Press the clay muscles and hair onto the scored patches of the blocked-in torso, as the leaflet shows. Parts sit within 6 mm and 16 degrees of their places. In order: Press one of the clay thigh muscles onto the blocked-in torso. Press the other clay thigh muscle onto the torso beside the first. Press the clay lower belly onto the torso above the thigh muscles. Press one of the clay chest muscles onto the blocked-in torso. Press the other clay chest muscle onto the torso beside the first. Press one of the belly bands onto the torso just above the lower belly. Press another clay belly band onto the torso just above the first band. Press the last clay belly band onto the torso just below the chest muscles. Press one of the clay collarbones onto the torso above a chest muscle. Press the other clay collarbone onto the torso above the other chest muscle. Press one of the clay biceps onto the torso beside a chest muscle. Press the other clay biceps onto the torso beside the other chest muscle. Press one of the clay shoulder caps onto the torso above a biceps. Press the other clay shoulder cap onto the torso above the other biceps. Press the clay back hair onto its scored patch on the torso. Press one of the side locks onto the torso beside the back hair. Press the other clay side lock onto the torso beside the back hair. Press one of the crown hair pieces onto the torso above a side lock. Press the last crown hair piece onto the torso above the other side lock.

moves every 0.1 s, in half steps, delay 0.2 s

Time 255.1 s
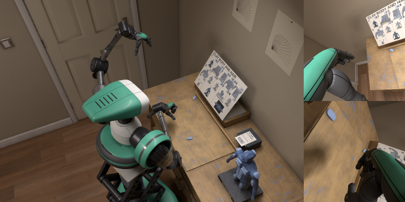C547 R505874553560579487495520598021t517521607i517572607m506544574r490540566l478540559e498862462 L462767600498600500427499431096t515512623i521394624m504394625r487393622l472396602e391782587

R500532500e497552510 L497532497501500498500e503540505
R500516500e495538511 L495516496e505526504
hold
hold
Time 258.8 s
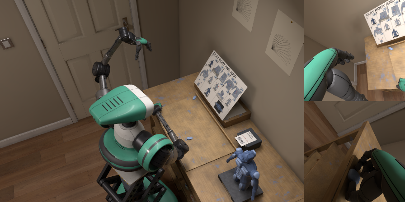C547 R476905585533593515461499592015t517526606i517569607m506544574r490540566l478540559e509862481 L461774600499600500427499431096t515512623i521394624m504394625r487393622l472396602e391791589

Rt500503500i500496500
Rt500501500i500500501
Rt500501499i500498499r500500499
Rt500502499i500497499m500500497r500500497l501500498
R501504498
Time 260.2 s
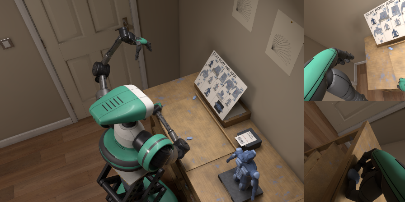C547 R476904585533593514461500592011t518528607i518565608m506544567r490540559l479540554e510861481 L461774600499600500427499431096t515512623i521394624m504394625r487393622l472396602e391791589

R547450462498498506500i500497499m500500501r500501500l500500501
R569442446500496508500r500501501
R581434433498496512500t500504498i500496498m500500501
R585430427498496514500i501495498m500501500r500501500l501500499
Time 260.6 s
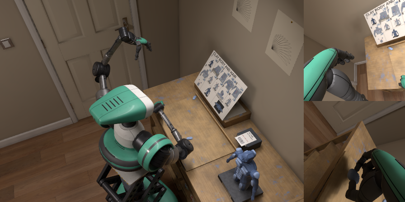C547 R481896581531594514460499592012t518528607i518565608m506544565r490542558l478541552e517859478 L461774600499600500427499431096t515512623i521394624m504394625r487393622l472396602e391791589

R581428424500498515500t500505498m500501498r500501498l501501499
R580426422502504521500i501494497l500501498
R579426419503510530500t500506497i501493497
R577426419502514534500m500500499
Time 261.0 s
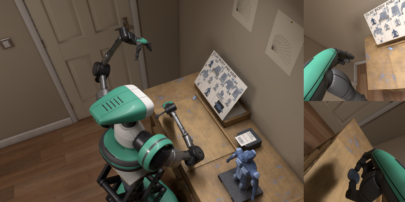C547 R497882567522596515458495591012t518528607i518565608m506545565r490543558l479541552e531857463 L461774600499600500427499431096t515512623i521394624m504394625r487393622l472396602e391791589

R575426416502514536500r499500499
R574426416502514536500
R572428415502514534500
R568426412502514534500
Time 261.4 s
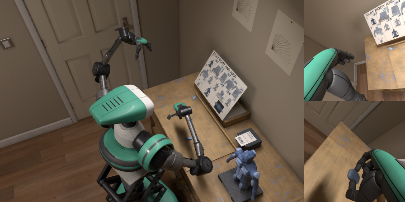C547 R512867550501599517468484594012t518528607i517565608m506545563r490543556l478542551e539854444 L461774600499600500427499431096t515512623i521394624m504394625r487393622l472396602e391791589

R566426411500514534500
R563426408500514534500
R561428408501514532500
R560430405501516532500
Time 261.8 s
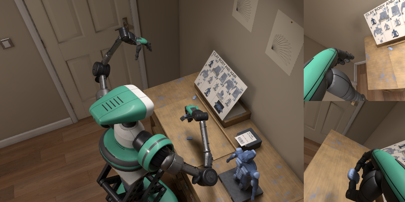C547 R526852533480596520483477596012t518528607i517565608m506545563r490543556l478542551e542848425 L461774600499600500427499431096t515512623i521394624m504394625r487393622l472396602e391791589

R557430402499516531500
R555432402498516533500
R553434399498516533500
R552436399499516531500
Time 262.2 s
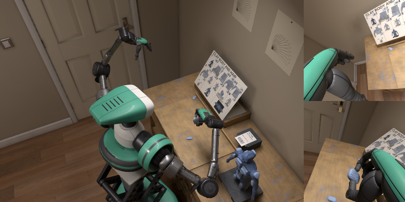C547 R538837514462589524499473596012t518528607i517565608m506545563r490543556l478542551e540839407 L461774600499600500427499431096t515512623i521394624m504394625r487393622l472396602e391791589

R548436395497516530500
R547440391497518530500
R546444389498520529500
R547452387498522529500e476512482
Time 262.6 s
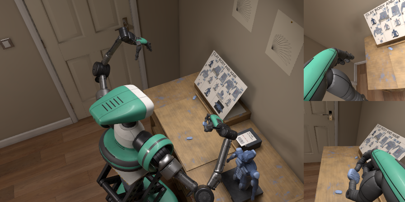C547 R547823493447579530516475596012t517528607i517565608m506545563r490543556l478542551e534838396 L461774599499600500427499431096t515512623i521394624m504394625r487393622l472396602e391791589

R546456382498524529500e479504481
R547462380498526527500e482504484
R549468379498528527500e485504487
R553478380499532525500e487502488
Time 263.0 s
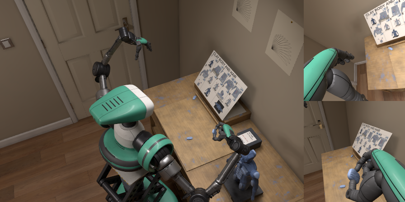C547 R557813471438568539536481591011t517528606i517565608m506545563r490543556l478542551e529841393 L461774600499600500427499431096t515512623i521394624m504394625r487393622l472396602e391791589

R557490379501536525500e487500488
R564504384503538524500e480494477
R571516388504540522500e478490475
R579532396506544523500e480496482
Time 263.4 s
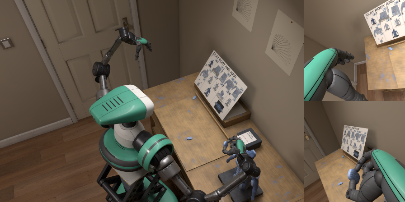C547 R567807447437557553558489580011t517528607i517565608m506545563r490543556l478542551e526842390 L461774600499600500427499431096t515512623i521394624m504394625r487393622l472396602e391791589

R583542410510548524500
R583550431512548522500
R581552453511544518500
R576552483508534509500
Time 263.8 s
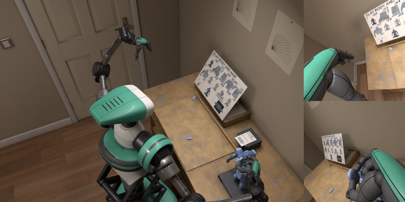C547 R583812427448544573581497559011t517528607i517565608m506545563r490543556l478542551e522841387 L461774599499600500427499431096t515512623i521394624m504394625r487393622l472396602e391791589

R568550510505522497500
R542538534504512493500
R514522544502506494500
R498508533
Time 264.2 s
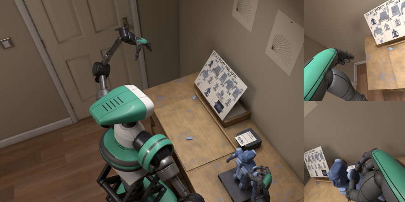C547 R599822423464536586592500538012t517528607i517565608m506545563r490543556l478542551e522844388 L461774599499600500427499431096t515512623i521394624m504394625r487393622l472396602e391791589

Rt500505498i501494497
Rt500502499i501496498
Rm500500501r500500501l501500501
Rm500499502r500499502l501499502
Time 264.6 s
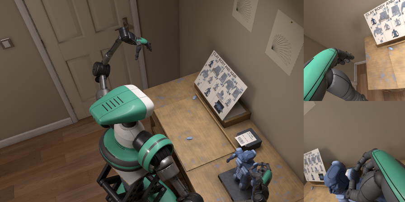C547 R601825430467536587593497536012t517528607i517565608m506545563r490543556l478542551e521847390 L461774600499600500427499431096t515512623i521394624m504394625r487393622l472396602e391791589

Rm500499503r500499502
R498500508501500502500r500499502
R492504520505498506500
R489504528506498508500
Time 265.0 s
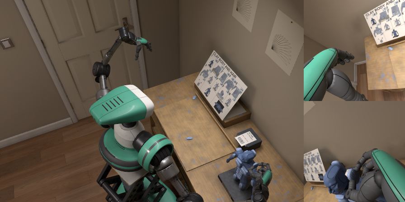C547 R601825429467536587593497536011t518528607i518565608m506544565r490542558l478541553e521847390 L461774599499600500427499431096t515512623i521394624m504394625r487393622l472396602e391791589

R490502526
R491500524
R491500522e490506497
R493500517
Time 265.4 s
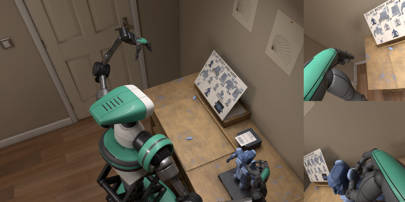C547 R599825434465532588593500537011t518528607i518565608m506544566r490542559l478541553e520850391 L461774600499600500427499431096t515512623i521394624m504394625r487393622l472396602e391791589

hold
hold
Rt500503499i501495498r500501499 L499500502
Rt500504499i501494498m500501499l500501499
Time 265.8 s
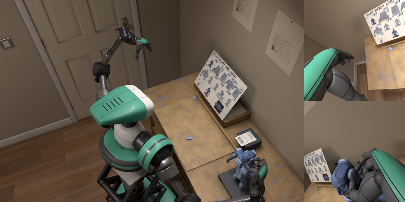C547 R598825437465532588593500537011t517528606i518565608m506544566r490542559l478541553e518850391 L461774599499600500427499432096t515512623i521394624m504394625r487393622l472396602e391792589

Rt500502499i500497499m500500499r500500499
R498500501t500500501i499500500m500499500r500499501l500499500
Rt500499500i500501500m500499501l500499501
R499500502t500498500i500502500
Rt500497501i500502500
Rt500496501i500503500
Rt500495501i500503500
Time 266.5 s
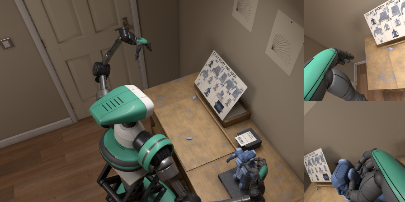C547 R598826437465532588593500537013t517527606i517567608m506543566r490541559l478540553e518850391 L461774599499600500427499431096t515512623i521394624m504394625r487393622l472396602e391791589

Ri500501500
Rt500496500i500501500
hold
Rt500498500
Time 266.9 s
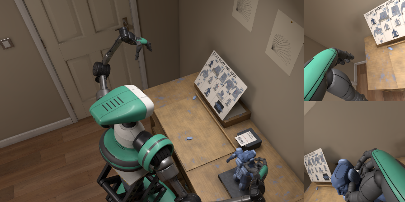C547 R598826437465532588593500537018t517523606i517570608m506544566r490541559l478540553e518850391 L461774599499600500427499431096t515512623i521394624m504394625r487393622l472396602e391791589

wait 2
R502498492t500500501
R505500483
R509500471t500502500m500500502r500500502l501500501
R510500461t500503500i500499500m500500508r500499507l501499506
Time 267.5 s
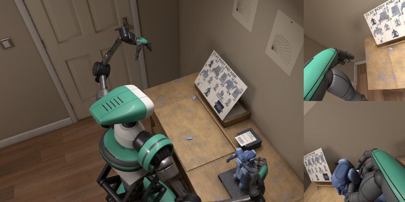C547 R598826437465532588593500537020t517521606i517570608m506544566r490541559l478540553e519850391 L461774599499600500427499431096t515512623i521394624m504394625r487393622l472396602e391791589

R494500450502500501500t500502499i500498499m500500507r500499506
R473504446t500501500i500499500m500500505
R446510459496498493500r500500501
R425514479489494480500
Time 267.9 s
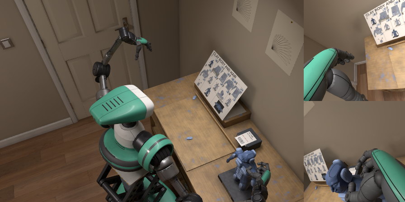C547 R599826429465532588593500537017t517524606i517569607m506543573r490540565l479539558e519848390 L461774599499600500427499431096t515512623i521394624m504394625r487393622l472396602e391791589

R406524501484490470500
R395538516481484467500e426550511
R395552531481480467500e421552518
R400562541485478468500e420552528
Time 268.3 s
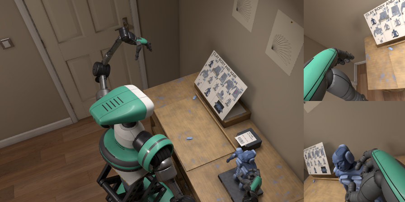C547 R585829423467541585591491540017t517524607i517569608m506543574r490540566l479539559e510856390 L461774599499600500427499431096t515512623i521394624m504394625r487393622l472396602e391791589

R414574551486478469500
R427580562488476471500
R445586573487476473500
R459588582487476473500
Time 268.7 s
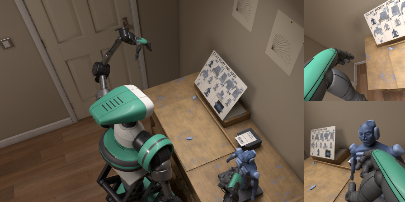C547 R565842431468558575582477553017t517524607i517569608m506543574r490540566l479539559e494867395 L461774599499600500427499431096t515512623i521394624m504394625r487393622l472396602e391791589

R472588588488476471500
R482584593488474471500
R491578600486476471500
R495572605484476470500
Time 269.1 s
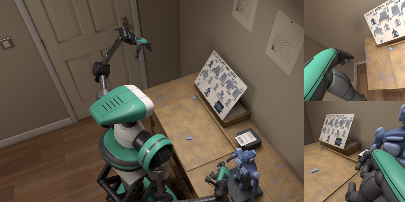C547 R555861446469570564566467568017t517524607i517569608m506543574r490540566l479539559e483873404 L461774599499600500427499431096t515512623i521394624m504394625r487393622l472396602e391791589

R498564610484478470500
R497556614481478471500
R491550619478480470500
R485546619476480470500
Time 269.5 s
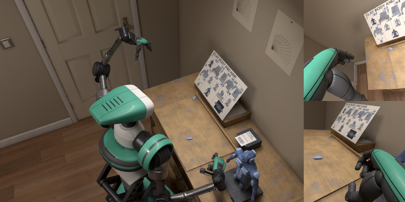C547 R554876467474582551545464581017t517524607i517569608m506543574r490540566l479539559e482876410 L461774599499600500427499431096t515512623i521394624m504394625r487393622l472396602e391791589

R477542612475484472500e520508525
R472538600476486474500e515508526
R470534579479490479500e509506519
R473528555484494485500e505504512
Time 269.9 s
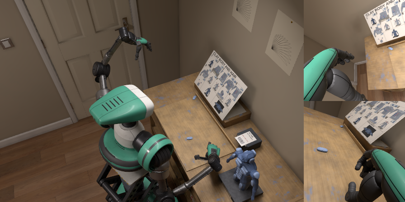C547 R551887490486593533526471592017t517524607i517569608m506543574r490540566l479539559e486878414 L461774599499600500427499431096t515512623i521394624m504394625r487393622l472396602e391791589

R483516528490498491500
hold
hold
hold
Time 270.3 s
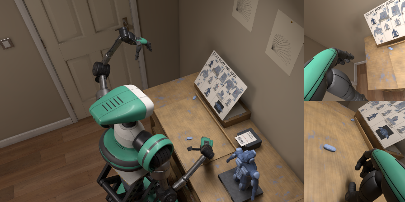C547 R546893502495598521518480596017t517524607i517569608m506543574r490540566l479539559e488879417 L461774600499600500427499431096t515512623i521394624m504394625r487393622l472396602e391791589

L500498500
R500490500e512484483 L498488499e497490497
R500472500e525460466 L497472497e495474494
R500454500e532440457 L497454495501500498500e498460493
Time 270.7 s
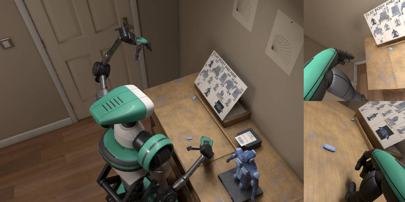C547 R546893502495598521518480596017t517524607i517569608m506543574r490540566l479539559e488879417 L461774600499600500427499431096t515512623i521394624m504394625r487393622l472396602e391791589

R501446498e532432457 L497446495e504454493
R501446498e527432464 L499446498e506452493
R500448500e524434470 L500448500e506452493
R499454502e518438474 L501454502e502454494
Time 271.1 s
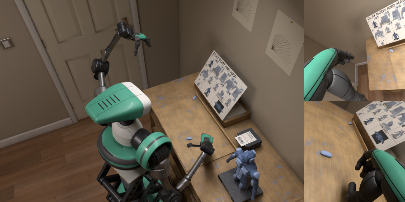C547 R546883502496598521518480596017t517524607i517569608m506543574r490540566l479539559e494868410 L460764599500600500427500432096t515512623i521394624m504394625r487393622l472396602e392784588

R500458500e515440477 L501460502e500458494
R500460500e518438476 L501460502e499460496
R500462500e518436474 L501464502e499460496
R500474500e516436476 L502474501e493466496
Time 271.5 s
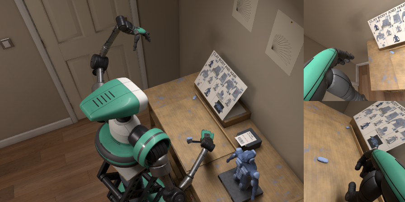C547 R546874502495598521518480596017t517524607i517569608m506543574r490540566l479539559e498855404 L461754599500600500427500432096t515512623i521394624m504394625r487393622l472396602e392774586

Re515456477 L504490501499500502500
hold
L501504502
R502496501
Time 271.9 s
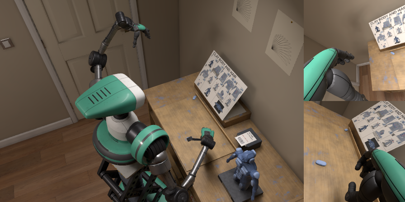C547 R546869502495598521518481596017t517524607i517569608m506543574r490540566l479539559e502843400 L461750599499600500427499432096t515512623i521394624m504394625r487393622l472396602e391768586

hold
R498500501500498500500
R489514515497496497500
R478532531493494494500
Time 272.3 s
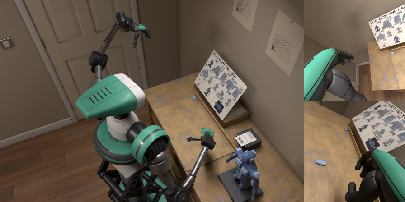C547 R546870502495598521518480596017t517524607i517569608m506543574r490540566l479539559e502843399 L461750600499600500427499431096t515512623i521394624m504394625r487393622l472396602e392768586

R467546548489488486500
R460554557485480481500
R452564563482478476500
R445570565483478474500
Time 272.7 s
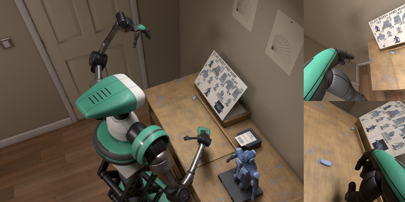C547 R541877509500599515510485598017t517524607i517569608m506543574r490540566l479539559e503845403 L461750599499600500427499431096t515512623i521394624m504394625r487393622l472396602e392768586

R445566565487482473500
R450560560490486476500
R463550545493488481500
R475540528496490484500
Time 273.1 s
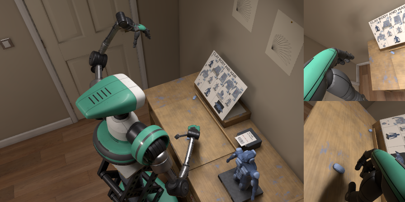C547 R531891522517598505494496600017t517524607i517569608m506543574r490540566l479539559e504849414 L461750599499600500427499431096t515512623i521394624m504394625r487393622l472396602e392768586

R488522513499494489500
hold
R500500500
hold
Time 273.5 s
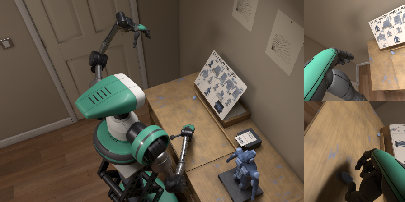C547 R527898527526597503488500599017t517524607i517569608m506543574r490540566l479539559e501852420 L461750600499600500427499431096t515512623i521394624m504394625r487393622l472396602e392768586

R500502500
R498518499499504502500
R494532498499508502500
R494534498e475508505
R498526499e482506505
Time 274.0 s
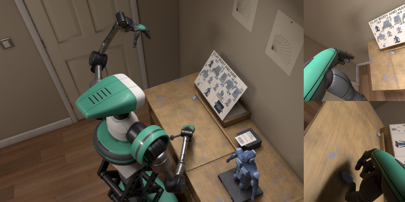C547 R527899527526597503489500599017t517524607i517569608m506543574r490540566l479539559e500852420 L461750599499600500427499431096t515512623i521394624m504394625r487393622l472396602e392768586

R500520500e493502502
R500516500
R500508500
Ri499501501
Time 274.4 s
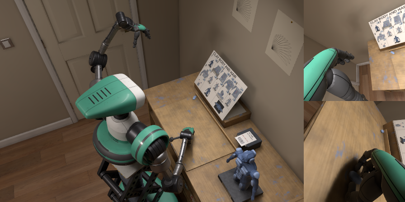C547 R526905527525597502492500600017t517524607i517569608m506543574r490540566l479539559e497853421 L461750599499600500427499431096t515512623i521394624m504394625r487393622l472396602e392768586

hold
R501506498
Rt501503500i500499501
R499504498t501505500i500496501
R499500498
Ri500496501
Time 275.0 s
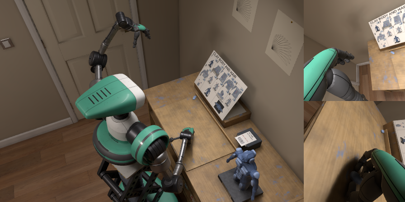C547 R526906527525597503492499600015t517525606i517568607m506543574r490540566l479539559e497853421 L461750599499600500427499431096t515512623i521394624m504394625r487393622l472396602e392768586

Rt500502500i500496501
Rt500502500i500496500
Rt500502500i501495500
Rt500503500i500495500
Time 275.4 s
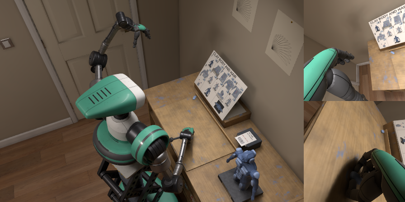C547 R526906527525597502492500600008t517530606i518563608m506543574r490540566l479539559e497853421 L461750599499600500427499431096t515512623i521394624m504394625r487393622l472396602e392768586

Rt500500499i500499500
Rt500502498i500498498m500500498r500500498l500500499
Rt501504498i501496498m500500497r500500497l500500497
Rt501505498i501495498m500500497l501500497
Rt501505498i501494498m500500497r500500497
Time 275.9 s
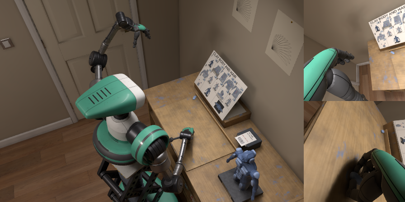C547 R526906527525597502492500600007t517530606i518562607m506543574r490540565l479539559e497853421 L461750599499600500427499431096t515512623i521394624m504394625r487393622l472396602e392768586

Rt500505498i501493498m500500497r500500497l501501498
R500502500500502500500m500500497l500500498
Rm500500497r500500497l500500498
Rm500500497l500500498
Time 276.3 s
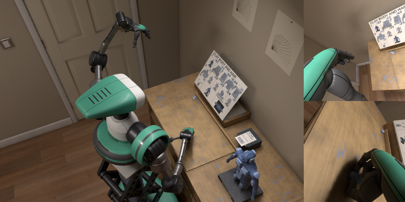C547 R526906527525597502492500600006t518531606i518562607m507543570r490540562l479540556e497853421 L461750599499600500427499431096t515512623i521394624m504394625r487393622l472396602e392768586

R500502500
R500494500m500500497r500501498l500501498
R500484500
R500472500i501494497m500501498r500501498
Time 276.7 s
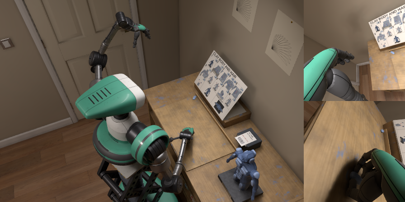C547 R526905527525597502492500600006t518531606i518562608m507543566r490540559l479540553e497853421 L461750599499600500427499431096t515512623i521394624m504394625r487393622l472396602e392768586

R503462497t500503498i501496498r500501499l500501499
R513454483499498502500t500502498i501497498m500501501l500501500
R527446466499496504500t500502499m500500502r500501501l500500501
R541436446500496508500i500496498m500500502r500500502l501499502
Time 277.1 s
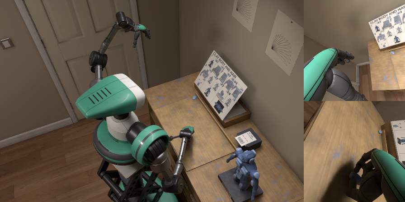C547 R526901527525597502493500600007t518531607i518562608m507544563r490541557l478541552e497853420 L461750600499600500427499431096t515512623i521394624m504394625r487393622l472396602e392768586

R549430429503494511500t500502499
R552424418509490513500t500503498i501495498r499501500l501500500
R551422413514488515500t500504498i501494498m500500499r499501498l500501499e532444414
R549422413516488515500t500505497i501494497m500501498l500501498e521442417
